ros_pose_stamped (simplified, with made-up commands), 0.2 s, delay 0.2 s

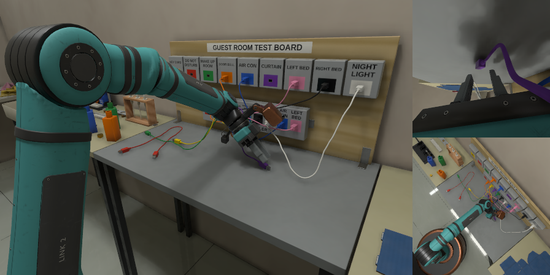R 760 156 42, 30 -64 -71, 81 56 -16, 38. Camera 208 -393 446, 47 79 -39, 85 -53 -5
pose: {position: {x: 0.7599, y: 0.1560, z: 0.0416}, orientation: {x: 0.402, y: 0.833, z: -0.239, w: 0.294}}
gripper: {position: 0.0377}

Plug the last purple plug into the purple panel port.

pose: {position: {x: 0.7561, y: 0.1622, z: 0.0234}, orientation: {x: 0.466, y: 0.776, z: -0.226, w: 0.360}}
